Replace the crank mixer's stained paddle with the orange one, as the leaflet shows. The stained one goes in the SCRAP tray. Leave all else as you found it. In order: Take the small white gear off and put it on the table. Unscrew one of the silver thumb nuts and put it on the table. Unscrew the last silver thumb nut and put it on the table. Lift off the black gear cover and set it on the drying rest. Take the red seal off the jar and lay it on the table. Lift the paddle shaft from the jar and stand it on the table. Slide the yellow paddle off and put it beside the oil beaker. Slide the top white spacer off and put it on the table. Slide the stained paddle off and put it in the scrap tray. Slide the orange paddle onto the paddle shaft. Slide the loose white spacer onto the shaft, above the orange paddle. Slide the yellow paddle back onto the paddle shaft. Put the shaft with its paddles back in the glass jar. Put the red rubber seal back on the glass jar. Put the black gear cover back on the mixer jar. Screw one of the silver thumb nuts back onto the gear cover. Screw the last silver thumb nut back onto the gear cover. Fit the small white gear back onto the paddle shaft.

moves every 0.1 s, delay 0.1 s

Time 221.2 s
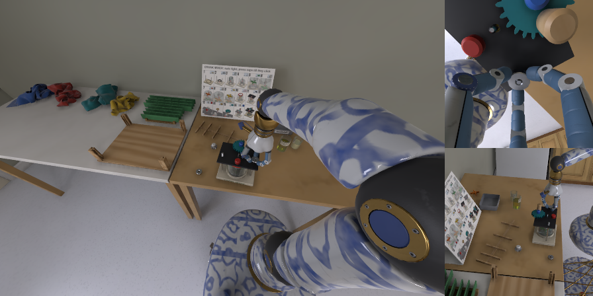C551 R532619333500600500592500539023t500481646i516510646m482509646e541530257

R501499500500447500500
R501499500500447500500
R501499500500447500500
R501499501500447500500
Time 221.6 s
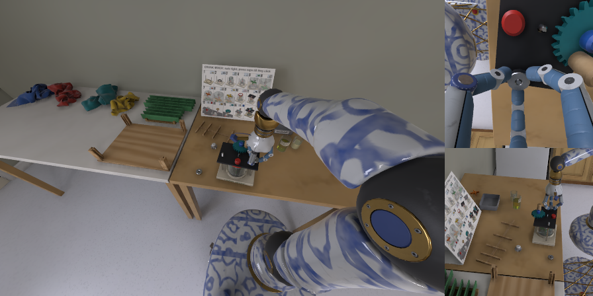C551 R532619333500600500537500593022t500481646i516510646m482509646e542530257

R501499501501447499500
R501499501501447499500
R501499501500447500500
R500499501500447500500
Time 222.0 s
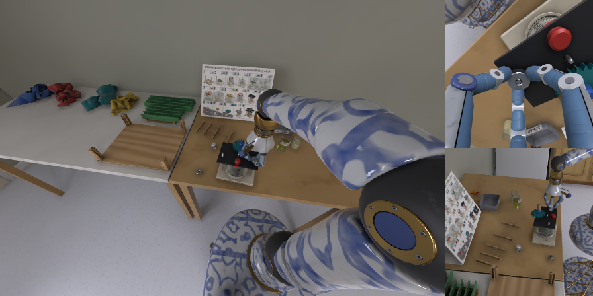C551 R532619333500600500460500592022t500481646i516509646m482509646e542530257

R500499501500447500500
R500499502500447500500
R500499502500447500500
R500499502501446500500
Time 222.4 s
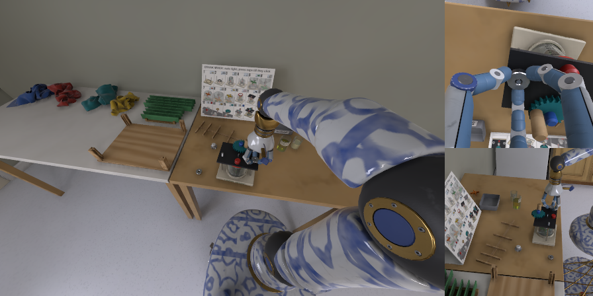C551 R532619333500600499407500537022t500481646i517509646m482509646e542530257

R500499502501447500500
R499499501501447500500
R499499501501447499500
R499499501501447500500
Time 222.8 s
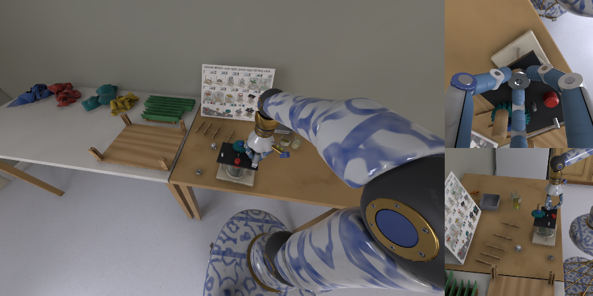C551 R532619333500600500409500460022t500481646i517509646m482509646e542530257

R499499501500447500500
R499499501500447500500
R499499501500450500500
R499498500501469500500
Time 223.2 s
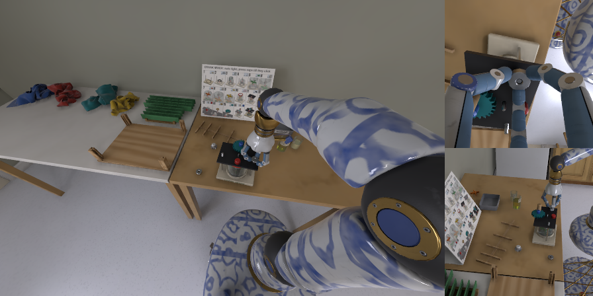C551 R532618333500600500463500407022t500482645i517509646m483510646e543530257

R499496500501489500500
hold
Rt500512495i483493492m517491491
Rt500513493i481492490m519490489
hold
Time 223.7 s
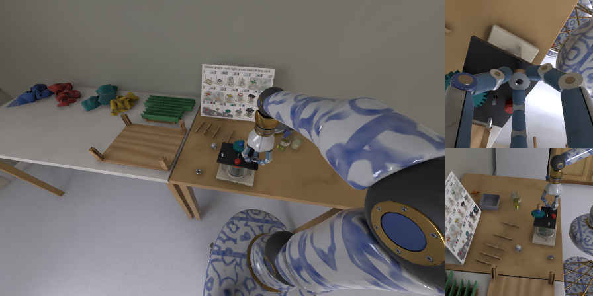C551 R532618333500600500472500404023t500481645i517509646m483510646e543530256

hold
R499495500t500513494
R499490500
R500486500500500500500e505500498
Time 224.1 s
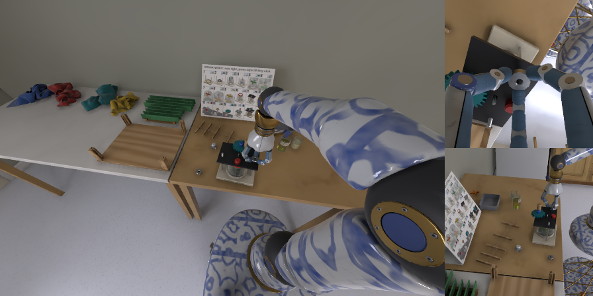C551 R532616333500600500472500404022t500482645i517509646m483510646e543530256

R500485500
R500490500t500508496i487496494m513493493
hold
hold
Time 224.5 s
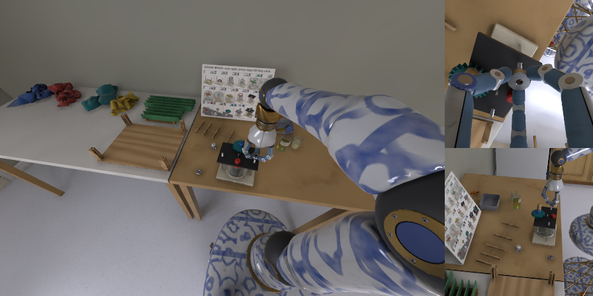C551 R532612333500600501472500404023t500482645i517510646m482510646e545530255

Rt500508497m515493493
hold
hold
hold
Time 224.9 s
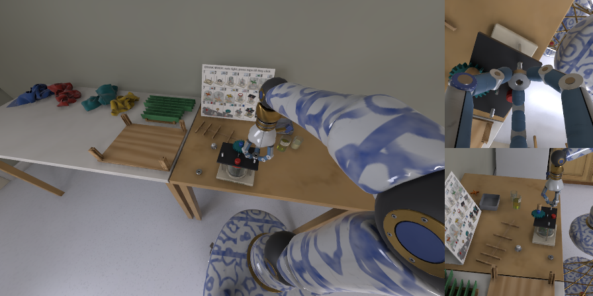C551 R532612333500600500472500404023t500482645i516510646m481510646e545530255

R500501500
hold
hold
hold
R496487502500508500500
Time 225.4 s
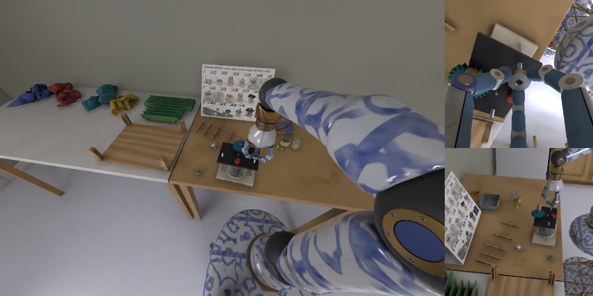C551 R532612333500600500472500404023t500482645i516510646m481510646e545530255

R488476506500516500500
R476480512500519500500t500509496i487493494m517493492
R465492518499519500500t500511495i485492492m518491490
R460502521499519501500t499512494i483491491m520490489
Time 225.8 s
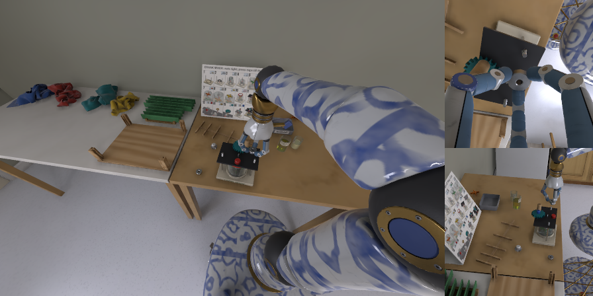C551 R525605337500600500452500413023t500482645i517510646m482510646e541530260

R459509521500519501500t499513494i482491491m521490489
R459512520501520500500
R459513520501520500500
R460513520500519501500
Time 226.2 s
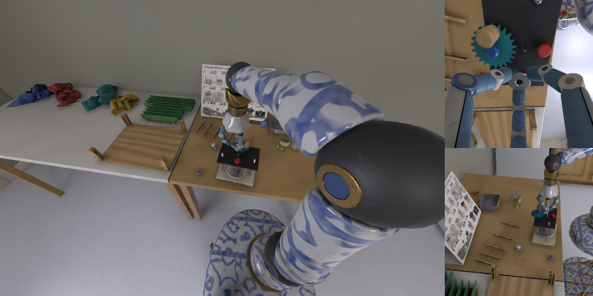C551 R507609345501600500428501430022t500482645i517510646m482510646e533532272

R461513520500519501500
R461515520501519501500
R461518520501519501500
R465525518500519501500
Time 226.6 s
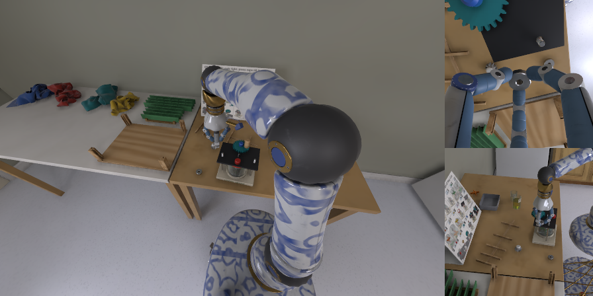C551 R490615354501600500412501453022t500482645i517510646m482511646e523537284

R471532515500519501500t499512494i481492490m520488488
R480538510501520501500e478514514
R488542507501520501500
R494545503501519500500
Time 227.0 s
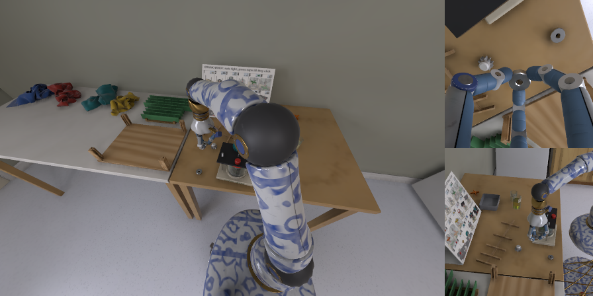C551 R479629360500600499402500481022t500482645i516510646m482510646e513543291

R499544502501519500500
R500539500501517501500
R501531500501513501500
R501522500500508500500
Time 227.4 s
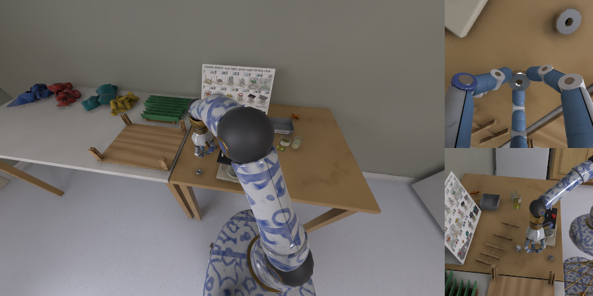C551 R478647360500600500400500507022t500482645i516510646m482510646e509547295

R501515499
R500508500t499510496i484494493m518491491
Rt499507497i488495495m515493493
Rt499509496i486494494m517492492
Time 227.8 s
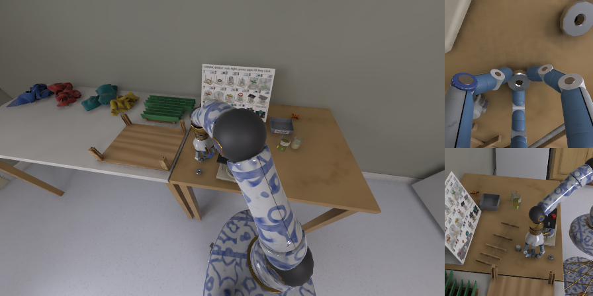C551 R478652360500600500401500511022t500482645i516510646m482510646e507548297

Rt499511495i483493492m519491490
Rt499513494i481492491m521490489
R500501500t499513494
R500500500t499510496i486494494m516492492
Rt500503499i495498498m506497498
Rt500499500i501500500m499500500
Rt500499500i501501500m499501500
Rt500498500i501501500m499501500
Rt500498500i502501500m499501500
Rt500494500i506504500m495503500
Rt500492500i508505500m494504500
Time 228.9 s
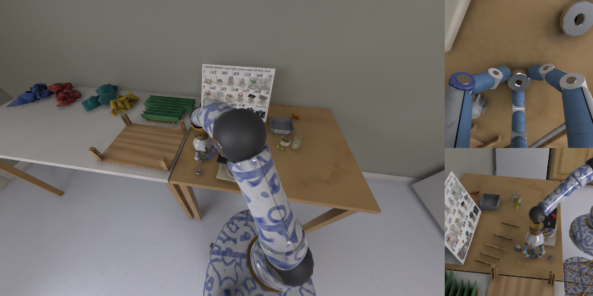C551 R478652360500600500401500511028t500479646i519511646m479511646e507548297

hold
Ri504502500
R501498500t500498500
R501488500500501500500
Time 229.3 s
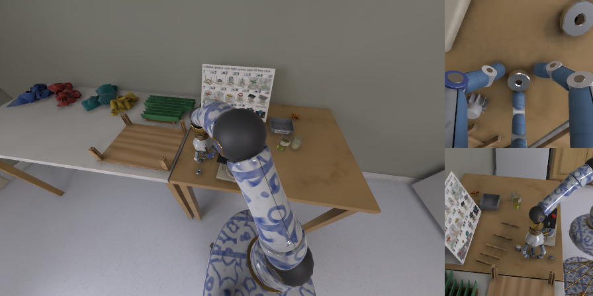C551 R478652360500600500401500511043t500471646i526515646m474515646e508548297

R500476500500502500500
R500462500501507500500
R503452499501512500500
R509448497500514500500
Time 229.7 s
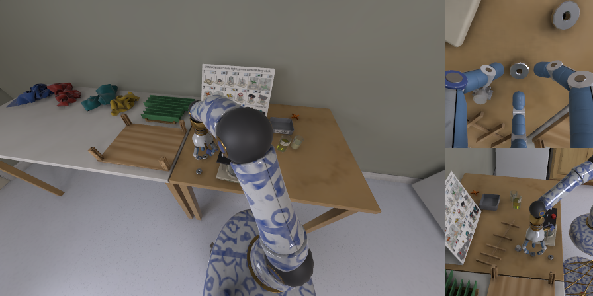C551 R479640360500600501402500519044t500470646i526515646m474515646e511544291

R517449496500514500500t500496500i503502500m497502500
R528454495500514500500t500490500i508505500m492505500
R537460493500514500500t500485500i513507500m487507500
R543467492500514500500t500483500i515509500m485509500
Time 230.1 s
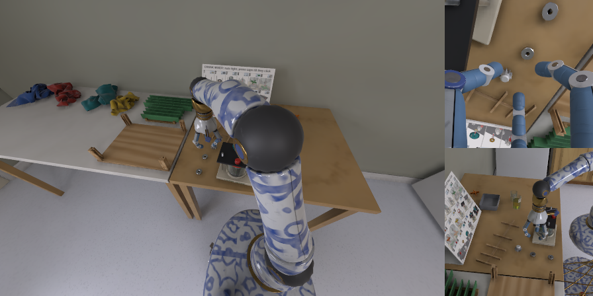C551 R488619358500600502408499539055t500464646i531518646m469518646e520537283

R546471490500514500500t500486500i513508500m487508500
R549473490500514499500
R549476490499514499500
R545484491499515499500i502501500
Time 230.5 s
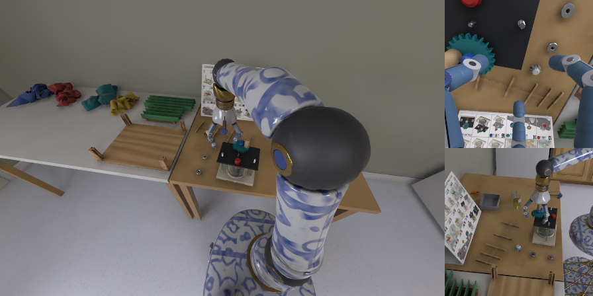C551 R507606354500600503418498557087t500448646i545526647m455526646e531532274

R538492492500514499500i501500500
R522497495500508499500
R507499498
hold
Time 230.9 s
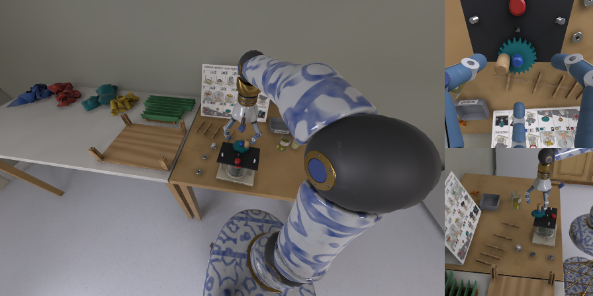C551 R520603352500600503427498569089t500447646i546526647m455527646e535531271

hold
R501515500t500503500i498499500m503498500
R501529500i496498500m504497500
R501534500t500509500i489494499m511493499
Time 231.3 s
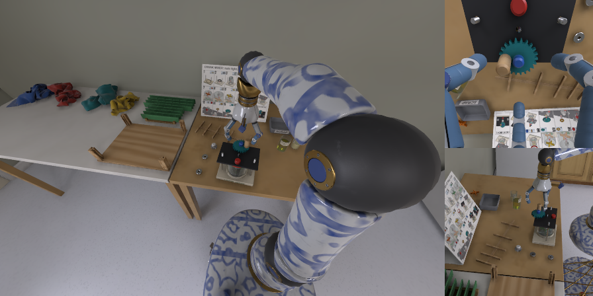C551 R520607352501600502427499569087t500449646i545526647m456526646e534532272

R500530500t500501500i499499500m501499500
R500523500t500500501i501500500
R500515500m496502501
R501507500i501501500
